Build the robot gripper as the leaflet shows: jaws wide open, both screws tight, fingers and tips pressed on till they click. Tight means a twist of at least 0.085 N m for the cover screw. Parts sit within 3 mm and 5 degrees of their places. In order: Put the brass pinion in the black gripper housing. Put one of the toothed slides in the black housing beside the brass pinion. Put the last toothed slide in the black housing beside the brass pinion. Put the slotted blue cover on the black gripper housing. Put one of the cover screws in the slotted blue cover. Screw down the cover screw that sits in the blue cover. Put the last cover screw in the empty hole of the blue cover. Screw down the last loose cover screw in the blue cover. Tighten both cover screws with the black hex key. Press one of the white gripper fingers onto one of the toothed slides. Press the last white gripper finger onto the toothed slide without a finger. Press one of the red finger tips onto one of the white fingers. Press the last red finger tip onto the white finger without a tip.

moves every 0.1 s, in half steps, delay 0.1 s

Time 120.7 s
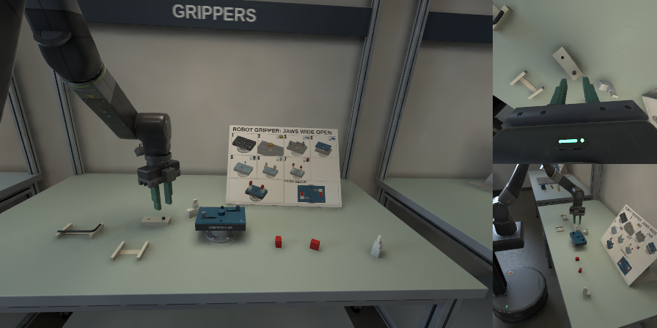C519 R440585397501600500547500588032e426459335

R500504500500498500497
hold
hold
R500498498502500501507
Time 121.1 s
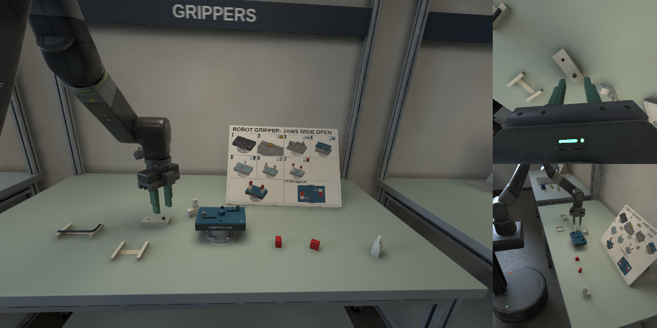C519 R439587397501600499546500589035e426460336

hold
R501500498500500500500
hold
R500498498
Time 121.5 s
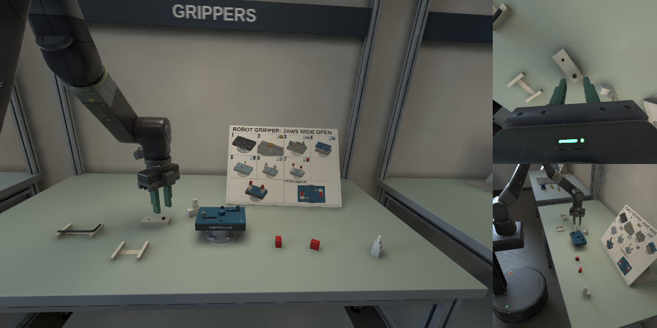C519 R439587397500600500546500589032e426460336

hold
hold
hold
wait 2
R500510498500500500494
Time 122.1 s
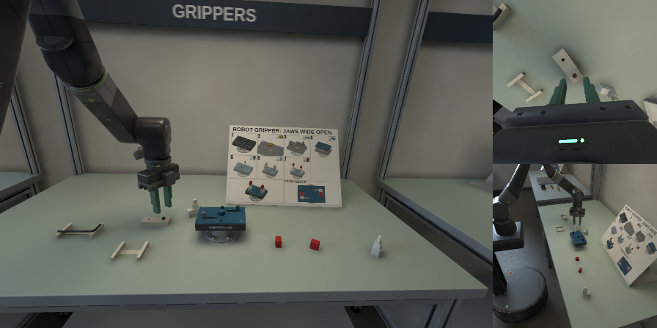C519 R439587396500600500546500589032e426460336

R499522496500500500492
R499530496
R500532498
R500524498
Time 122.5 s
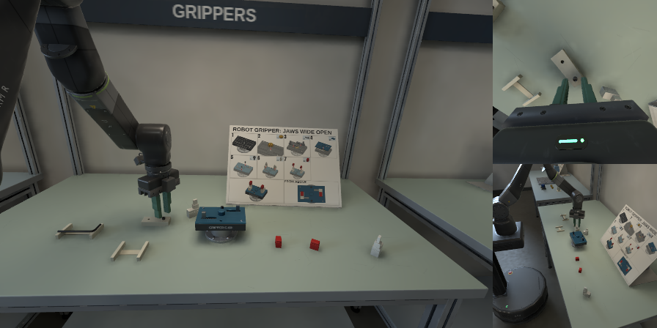C519 R439592396500600500546500589024e426462338

R501514498
hold
hold
R500498498
